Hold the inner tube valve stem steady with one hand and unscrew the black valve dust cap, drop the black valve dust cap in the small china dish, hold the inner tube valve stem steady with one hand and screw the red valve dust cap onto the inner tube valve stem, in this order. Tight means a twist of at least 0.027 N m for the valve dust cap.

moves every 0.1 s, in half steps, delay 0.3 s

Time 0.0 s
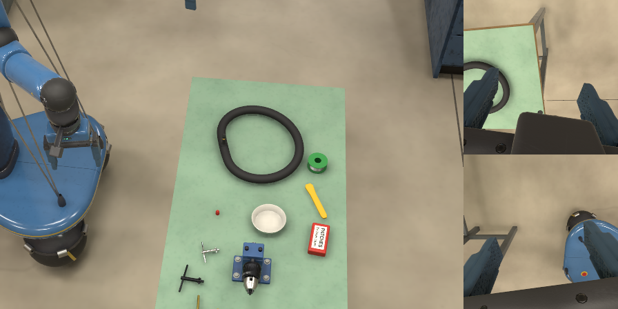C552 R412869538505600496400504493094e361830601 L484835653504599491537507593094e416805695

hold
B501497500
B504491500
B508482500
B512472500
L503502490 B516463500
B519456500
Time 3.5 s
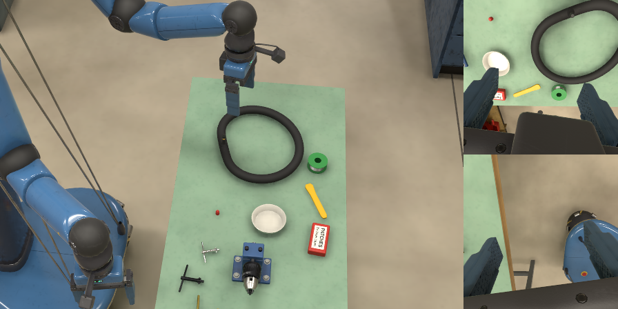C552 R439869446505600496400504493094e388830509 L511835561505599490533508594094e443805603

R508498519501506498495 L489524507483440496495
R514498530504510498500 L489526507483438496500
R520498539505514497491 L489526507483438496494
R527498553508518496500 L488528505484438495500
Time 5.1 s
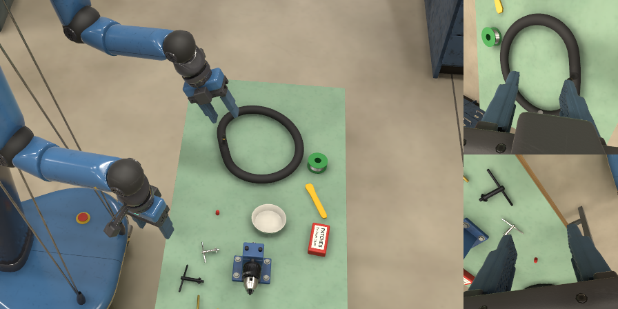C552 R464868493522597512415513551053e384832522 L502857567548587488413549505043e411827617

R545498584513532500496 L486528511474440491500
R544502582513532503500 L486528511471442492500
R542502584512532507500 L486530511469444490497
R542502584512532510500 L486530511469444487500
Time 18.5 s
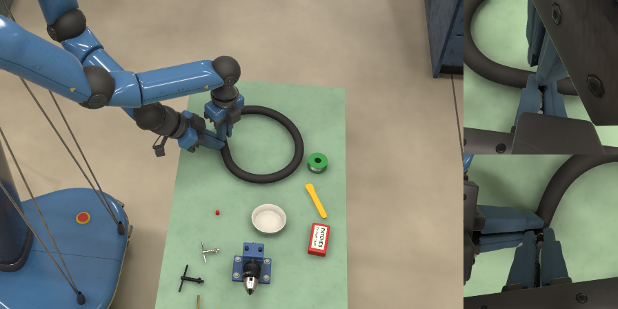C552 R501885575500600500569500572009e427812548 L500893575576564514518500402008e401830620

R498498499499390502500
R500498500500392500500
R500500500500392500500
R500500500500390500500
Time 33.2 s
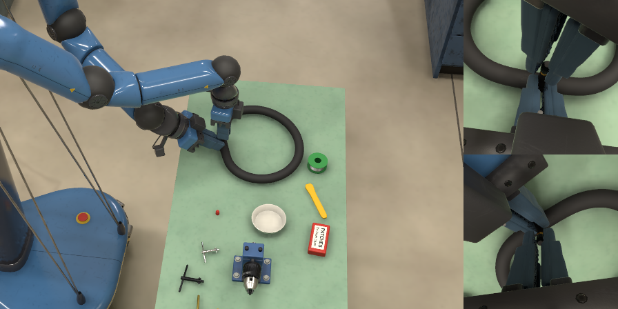C552 R501884575501600500514500599009e427812548 L499893575576564514518500402008e401830620

R498500499499392502500
R498500499499390502500
R500500500500390500500
R500500500500390500500
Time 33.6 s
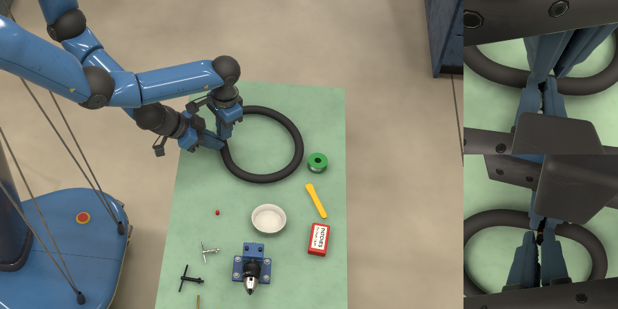C552 R501884575501600500436500577009e427812548 L499893575576564514518500402008e401830620

R500500500500390500500 L500500500500500500500
R500500500500390500500
R500500500500390500500
R500500500500390500500
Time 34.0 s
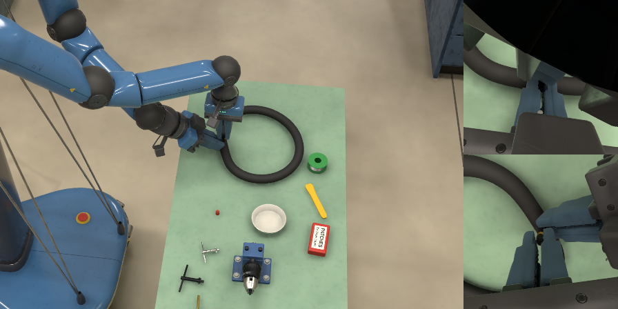C552 R501884575500600500400500504009e427812548 L499893574576564514518500402008e401830620

R500500500500390500500
R500500500500390500500
R500500500500390500500
R500500500500398500506
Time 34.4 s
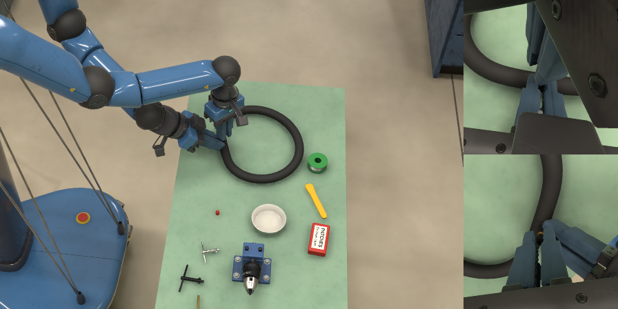C552 R501884575500600500430500429009e427812548 L499893574575564514518500402008e401830620

R500500500500436500500
hold
hold
hold
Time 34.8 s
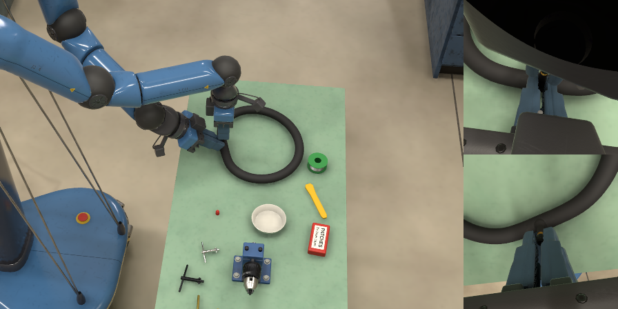C552 R501884575500600500504500400009e427812548 L499893574575564514518500402008e401830620

hold
R500498500500546500500
R502498501500592500500
R502498501500608500500
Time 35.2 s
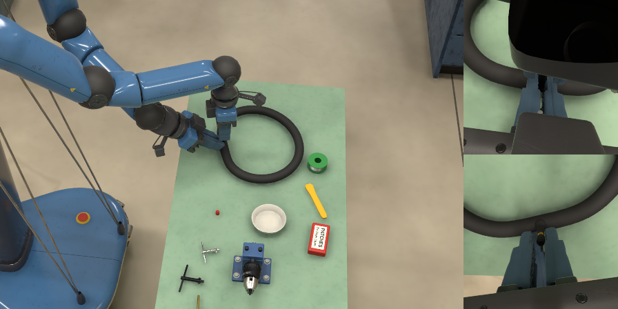C552 R501884575500600500513500401015e427812548 L499893574576564514518500402008e401830620

R500500500500610500500
R498500499498610499500
R498500499500610500500
R500500500500610500500
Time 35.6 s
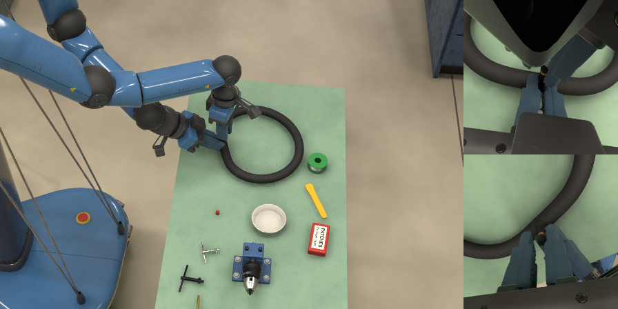C552 R502884575500600500450500413015e428812548 L499893574576564514518500402008e401830620

R500500500500610500500
R500498500500610500500
R500498500500610500500
R500500500500608500500
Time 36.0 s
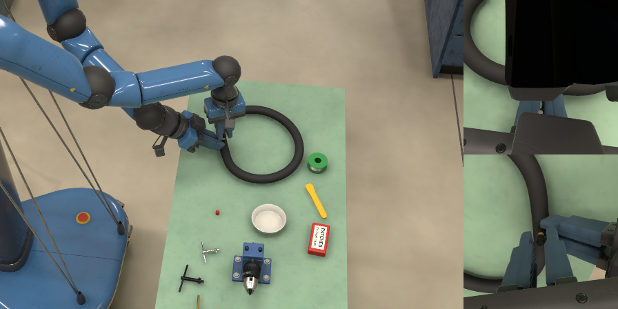C552 R501884575500600500402500479015e427812548 L499893574576564514518500402008e401830620

R500500500500610500500
R500500500500610500500
R500500500500610500500
R500500500500610500500
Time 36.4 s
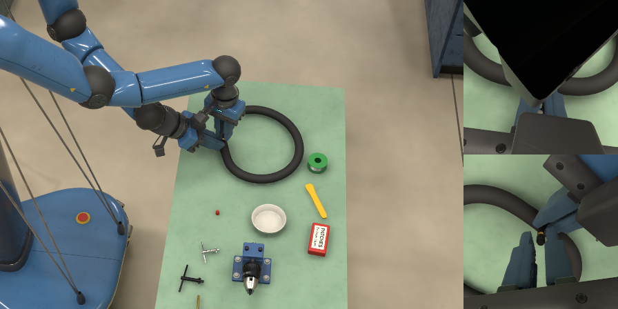C552 R501884575500600500419500558015e427812548 L499893574576564514518500402008e401830620

R500498500500610500500
R500498500500610500500
R500500500501608498500
R500500500501608498500
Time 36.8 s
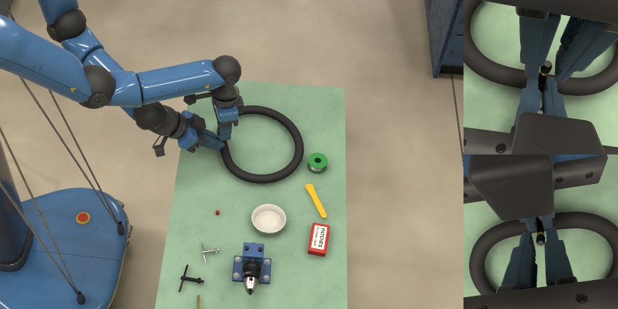C552 R501884575500600500489500599015e428812548 L499893574576564514518500402008e401830620

R500500500500610500500
R500500500500610500500
R499500502500610500500
R499500502500610500500
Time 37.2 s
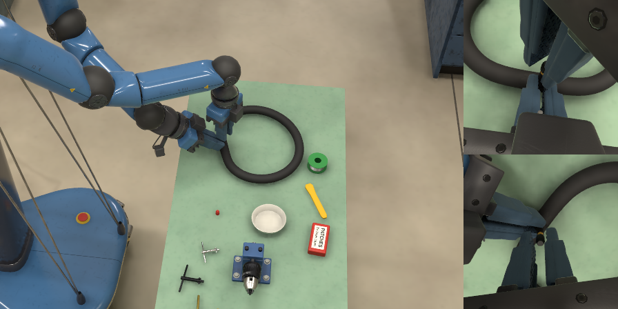C552 R502884575500600500566500575015e427812548 L499893574576564514518500402008e401830620

R500498500500610500500
R500498500500610500500
R500500500501610498500
R498500499501610498500
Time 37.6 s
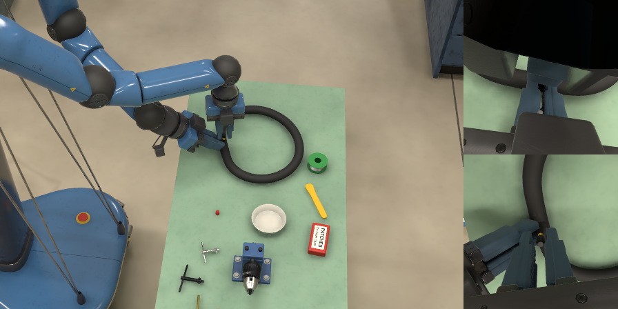C552 R501884575500600500600500502015e428812548 L499893574576564514518500402008e401830620

R498500499500602500500
R500500500500562500500
R502498501500522500500
hold
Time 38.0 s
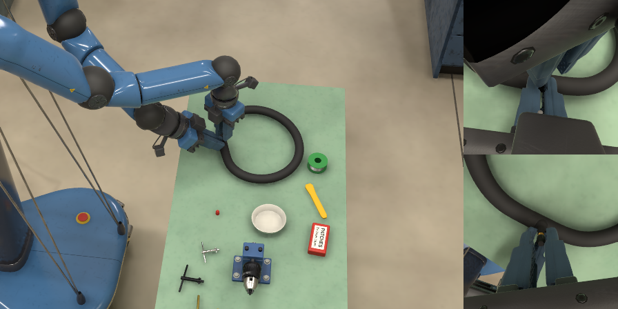C552 R501884575500600500568500427015e427812548 L499893574576564514518500402008e401830620

R500500500500500500495
hold
hold
R500498500500498500497
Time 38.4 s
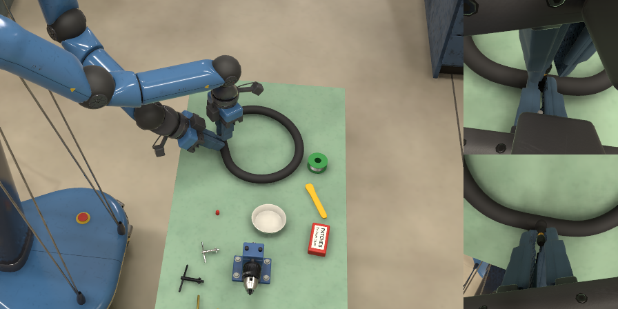C552 R502884575500600500554500416015e427812548 L499893574576564514518500402008e401830620

hold
hold
R500500500500494500500
R500500500500454500500
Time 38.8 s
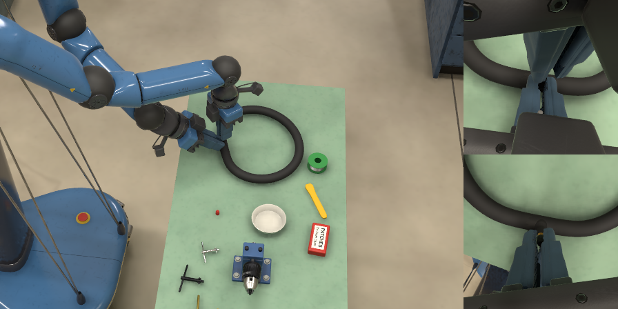C552 R501884575500600500554500416010e427812548 L499893574576564514518500402008e401830620

R500498500500412500500
R500498500500394500500
R500500500500392500500
R500500500500390500500
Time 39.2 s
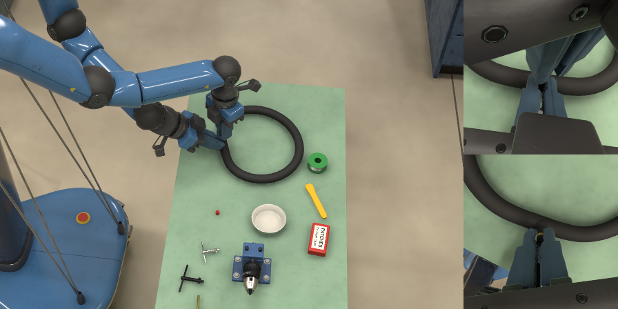C552 R501884575500600500573500431009e427812548 L499893574576564514518500402008e401830620

R500498500500390500500
R500498500500390500500
R500500500500390500500
R500500500500390500500
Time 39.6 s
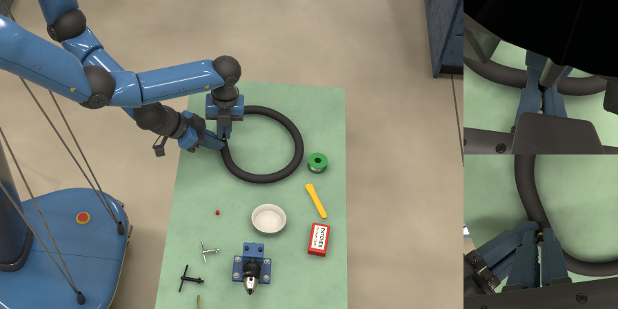C552 R501884575500600500600500507009e427812548 L500893574576564514518500402008e401830620

R500498500500390500500
R500498500500390500500
R500500500500390500500
R500498500500390500500
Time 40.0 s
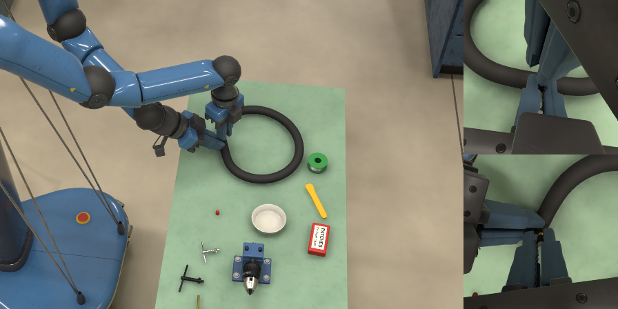C552 R501884575500600500562500579009e427812548 L500893574576564514518500402008e401830620

R500498500500390500500
R502500501500390500500
R502498501500392500500
R502498501500390500500
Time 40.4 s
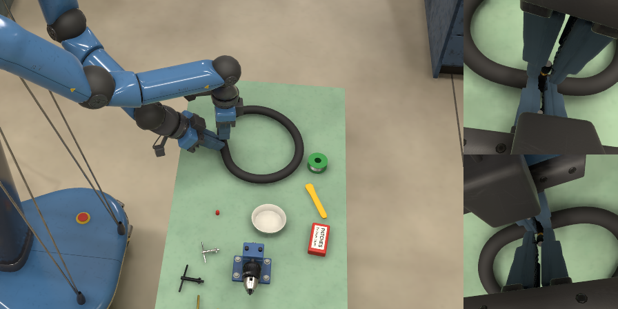C552 R501884575500600500483500598009e427812548 L500893574576564514518500402008e401830620

R500500500500390500500
R500500500501390498500
R500498500501390498500
R500498500500390500500
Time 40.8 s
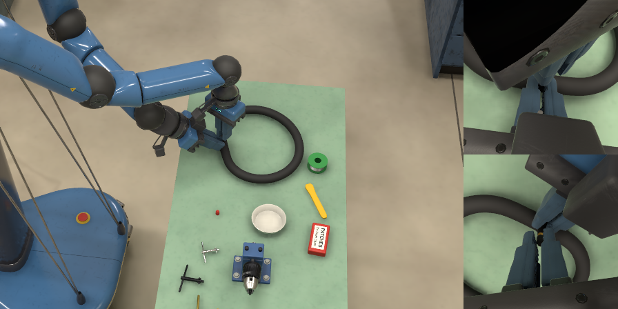C552 R501884575499600500415500553009e428812548 L500893575576564514518500402008e401830620

R500500500500392500500
R500500503500390500500
R499498502498390499500
R499498502500390500500
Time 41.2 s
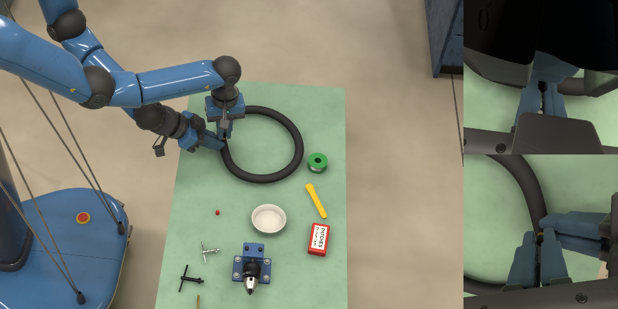C552 R501884575500600500404500473009e427812548 L499893574576564514518500402008e401830620

R500500500500390500500 L500500500
R500500500500390500500
R500498500500398500506
R500500500500438500500
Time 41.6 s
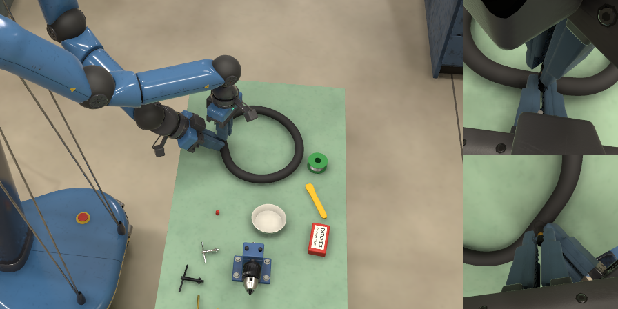C552 R501884575500600500455500411009e427812548 L499893575576564514518500402008e401830620

R500500500500478500500
hold
hold
hold
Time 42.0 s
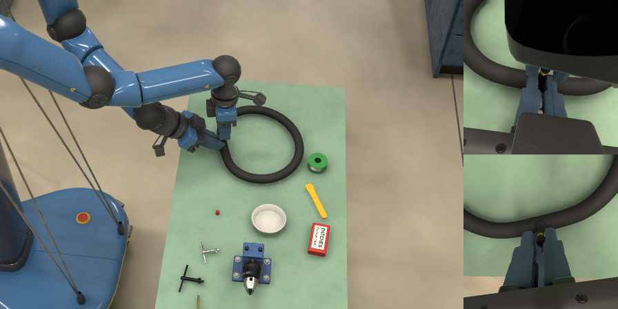C552 R502884575500600500513500401016e427812548 L499893574575564514518500402008e401830620

R500500500500548500500
R500500500500594500500
R500498500500608500500
R500498500500608500500
R500500500500610500500
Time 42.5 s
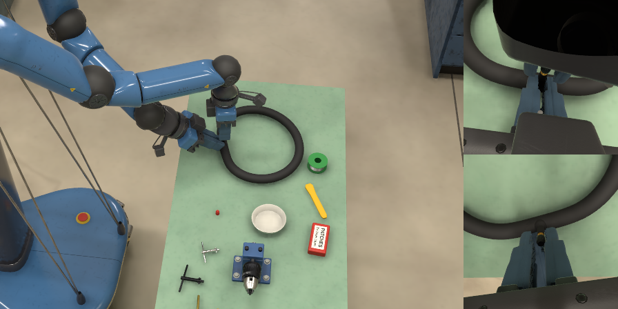C552 R501884575500600500499500400015e427812548 L499893574576564514518500402008e401830620

R498500499500610500500
R500500500500610500500
R500500500500610500500
R500498500500610500500
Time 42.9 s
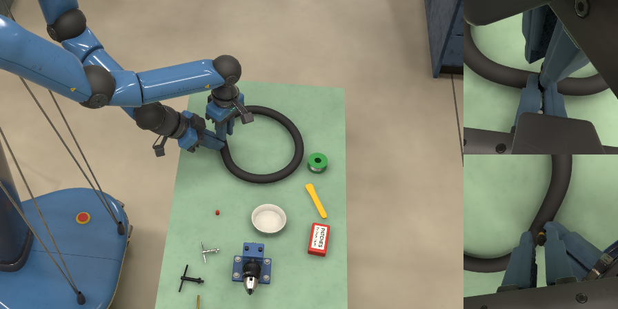C552 R502884575500600500426500433015e428812548 L499893574576564514518500402008e401830620

R500500500500610500500
R500500500500610500500
R500500500500610500500
R499500502500610500500
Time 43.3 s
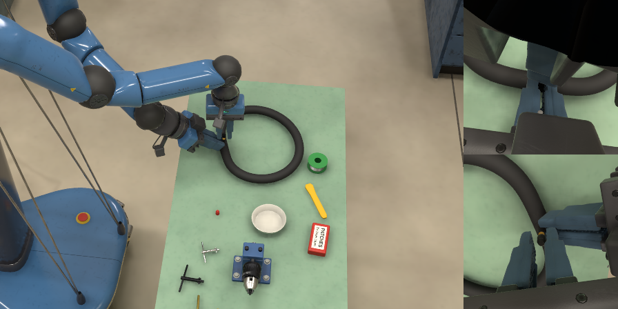C552 R502884575500600500401500510015e428812548 L499893574576564514518500402008e401830620

R499500502500610500500
R500498500500610500500
R498498499500610500500
R500500500500608500500
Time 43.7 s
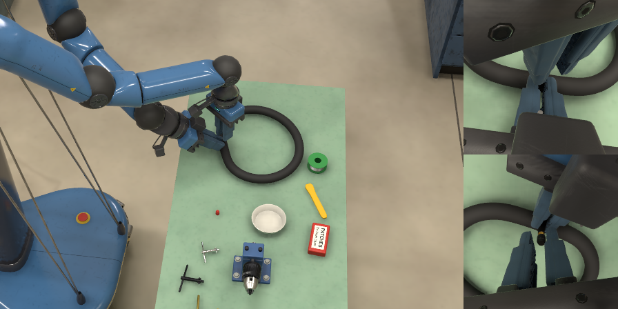C552 R502884575500600500441500581015e428812548 L499893574576564514518500402008e401830620

R500500500500608500500
R500498500500610500500
R500500500500610500500
R500500500500610500500
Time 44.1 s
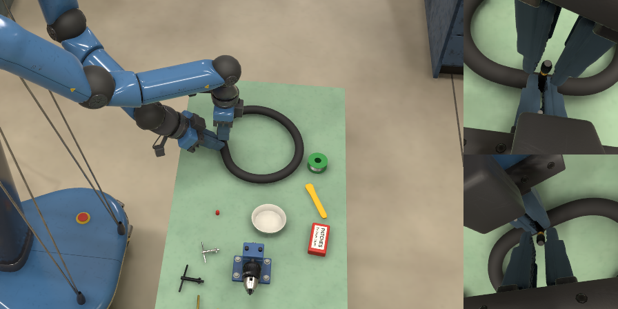C552 R501884575500600500520500598015e428812548 L499893574576564514518500402008e401830620

R500500500500610500500
R500500500500610500500
R500500500498610499500
R500498500498610499500
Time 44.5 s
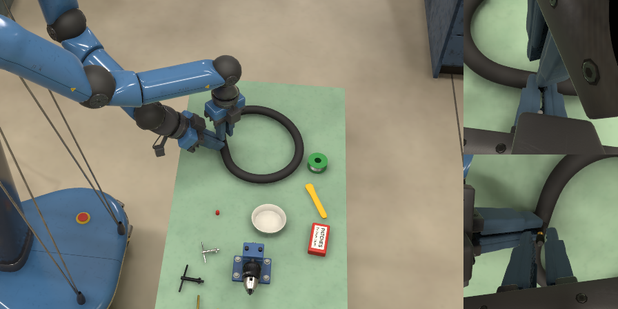C552 R502884575500600500586500551015e428812548 L499893574576564514518500402008e401830620

R500498500501610498500
R498500499501610498500
R498500499500602500500
R500500500500562500500
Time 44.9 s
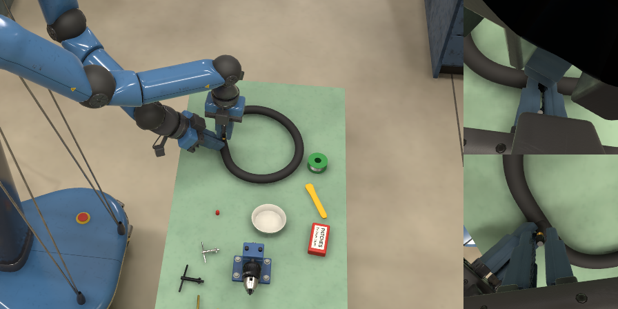C552 R502884575500600499596500470015e428812548 L499893574576564514518500402008e401830620

R502500501500522500500
R499500502
R499498502500500500495
hold
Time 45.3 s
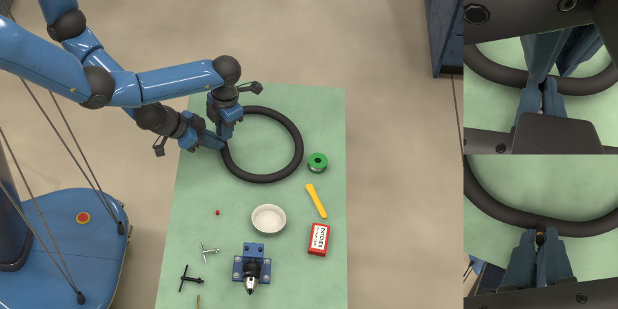C552 R502884575500600500555500417015e427812548 L499893574576564514518500402008e401830620

hold
hold
R500500500500498500496
R500500500500498500497
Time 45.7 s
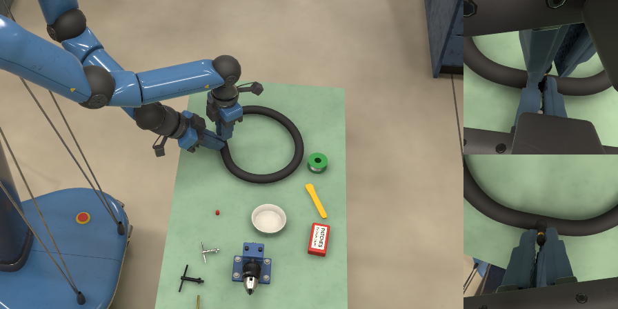C552 R501884575500600500553500416015e427812548 L499893574576564514518500402008e401830620

R500500500500500500500
hold
R500500500500492500497
R500500500500454500500
R500500500500414500500
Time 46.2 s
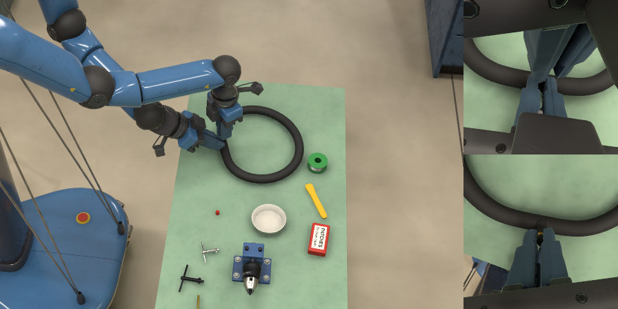C552 R501884575500600500554500416009e427812548 L499893574576564514518500402008e401830620

R500500500500394500500
R500500500500390500500
R500500500500390500500
R500500500500390500500
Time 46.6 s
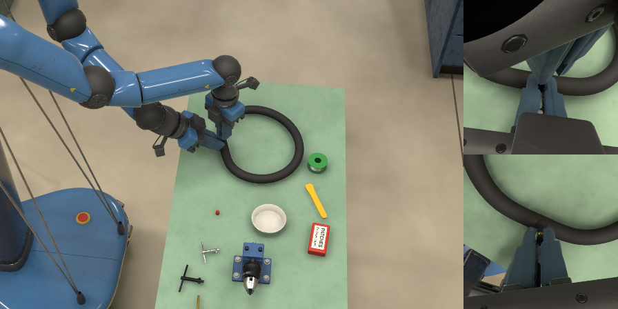C552 R501884575500600500579500439009e427812548 L499893574576564514518500402008e401830620

R500500500500390500500
R500500500500390500500
R500500500500390500500
R500500500500390500500
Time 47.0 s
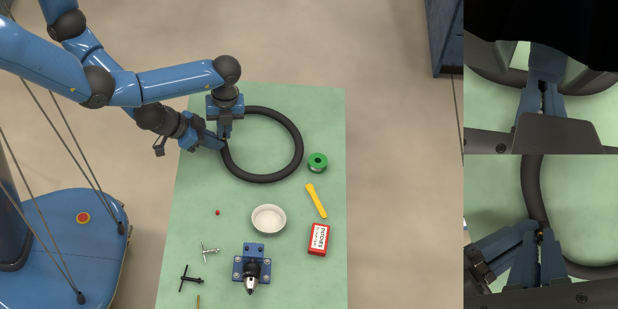C552 R501884575500600500598500518009e427812548 L500893574576564514518500402008e401830620

R500500500500390500500
R500500500500390500500
R500500500500392500500
R500500500500390500500
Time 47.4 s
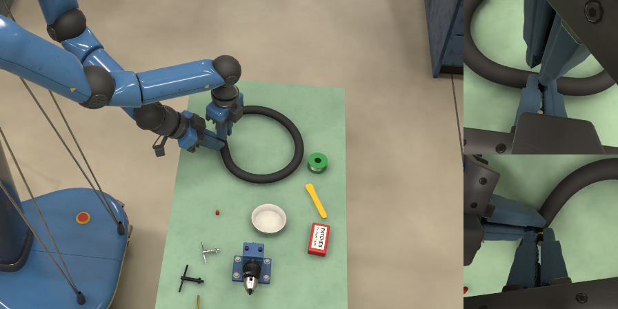C552 R501884575500600500553500585009e427812548 L500893574576564514518500402008e401830620

R500500500500390500500
R500500500500390500500
R500500500500390500500
R500500500500390500500
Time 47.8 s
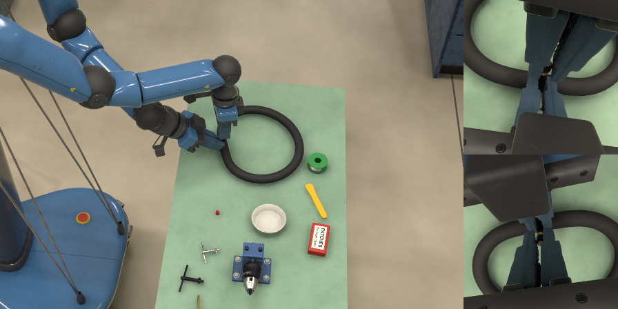C552 R501884575500600500473500596009e428812548 L500893574576564514518500402008e401830620

R500500500500390500500
R500500500500390500500
R500500500501392498500
R500500500501390498500
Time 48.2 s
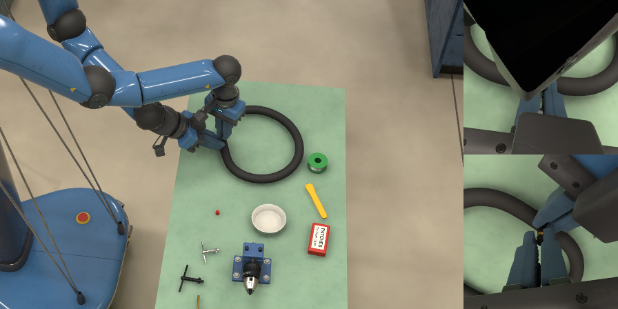C552 R501884575500600500410500544009e428812548 L500893575576564514518500402008e401830620

R500500500498390499500
R500500500498390499500
R500500500500390500500
R500500500500390500500
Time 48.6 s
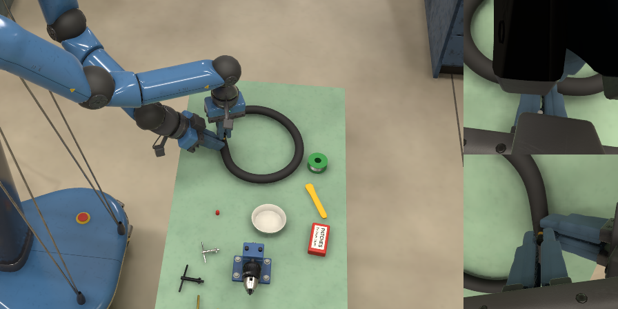C552 R501884575500600500407500463009e427812548 L500893574576564514518500402008e401830620

R500500500500390500500
R500500500500398500506
R500500500500438500500
R500500500500478500500
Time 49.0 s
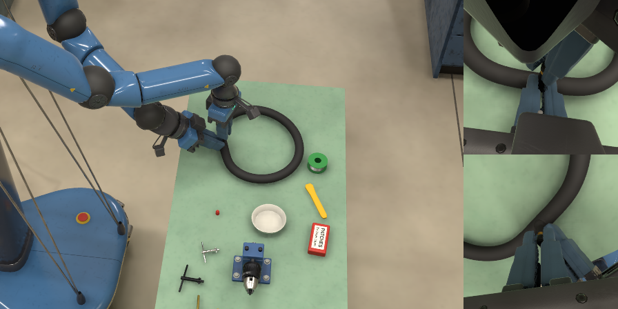C552 R501884575500600500465500406009e427812548 L500893574576564514518500402008e401830620

hold
hold
hold
hold
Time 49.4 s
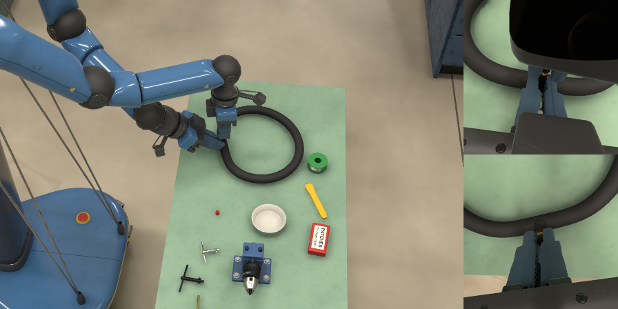C552 R501884575500600500514500401009e427812548 L500893574576564514518500402008e401830620

hold
R500498500500546500500
R500498500500590500500
R500500500500604500500
R500500500500604500500
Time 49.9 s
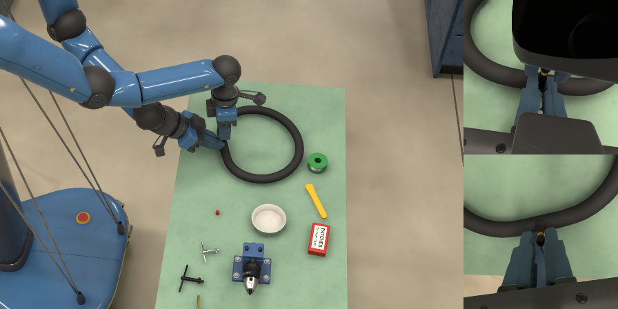C552 R501884575500600500509500400015e427812548 L500893574576564514518500402008e401830620

R500500500500606500500
R500500500500606500500
R500500500500606500500
R500498500500606500500
